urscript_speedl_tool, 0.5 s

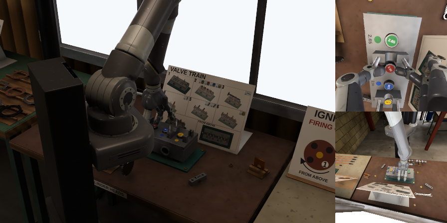R -55 967 1531, 1 100 1, 51 -2 86, 22, tips 0 -26 158, 30 97 176, 0 19 160, -30 97 176. Base. Camera 1078, 0 51 86, 100 0 0

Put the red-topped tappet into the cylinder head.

speedl(in_tool([0.000, 0.000, -0.013, 0.00, 0.00, 0.00]), a=5)
rq_move(208)
set_thumb([0.000, -0.018, 0.004])
set_index([0.000, 0.000, 0.000])
set_middle([0.000, 0.025, 0.009])
set_ring([0.000, 0.000, 0.000])
set_base([0.000, 0.000, 0.000])
